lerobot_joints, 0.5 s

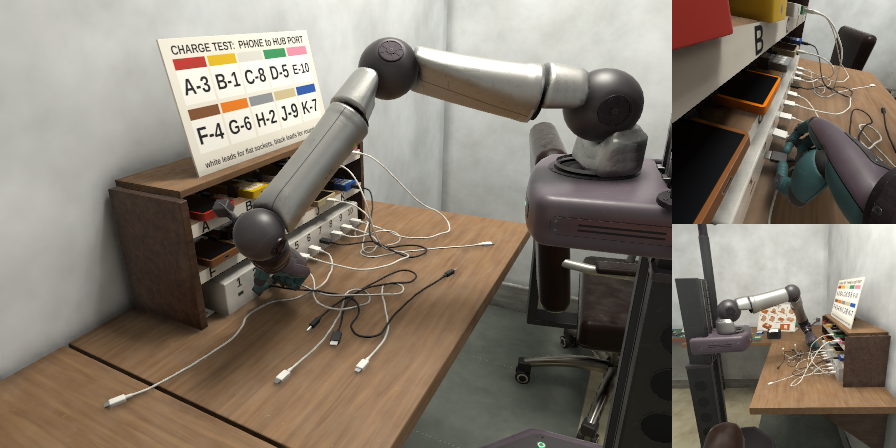R joints -17 78 42 67 96 -90 8, 588 226 24, 46 -9 -88, -20 -98 0, 4, tips 18 33 106, 18 60 108, 6 45 63, -10 43 56, -22 42 50. Torso joints 743. Base. Camera 111 922 479, 40 -84 -37, -91 -41 -5
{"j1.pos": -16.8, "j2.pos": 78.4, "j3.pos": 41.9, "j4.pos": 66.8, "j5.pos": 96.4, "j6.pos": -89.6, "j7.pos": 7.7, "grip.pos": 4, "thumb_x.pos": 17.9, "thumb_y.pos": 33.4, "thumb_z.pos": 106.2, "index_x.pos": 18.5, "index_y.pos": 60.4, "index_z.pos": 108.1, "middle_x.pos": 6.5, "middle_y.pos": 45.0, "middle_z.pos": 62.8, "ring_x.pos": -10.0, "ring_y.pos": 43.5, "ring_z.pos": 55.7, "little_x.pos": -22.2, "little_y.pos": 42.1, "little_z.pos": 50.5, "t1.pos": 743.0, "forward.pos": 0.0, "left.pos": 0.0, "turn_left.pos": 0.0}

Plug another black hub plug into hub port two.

{"j1.pos": -16.9, "j2.pos": 78.7, "j3.pos": 41.8, "j4.pos": 65.7, "j5.pos": 96.3, "j6.pos": -89.5, "j7.pos": 6.9, "grip.pos": 0, "thumb_x.pos": 19.5, "thumb_y.pos": 39.5, "thumb_z.pos": 104.1, "index_x.pos": 19.5, "index_y.pos": 54.4, "index_z.pos": 105.1, "middle_x.pos": 6.5, "middle_y.pos": 44.2, "middle_z.pos": 63.2, "ring_x.pos": -10.3, "ring_y.pos": 43.8, "ring_z.pos": 55.4, "little_x.pos": -21.6, "little_y.pos": 42.3, "little_z.pos": 51.1, "t1.pos": 743.0, "forward.pos": 0.1, "left.pos": 0.0, "turn_left.pos": 0.0}
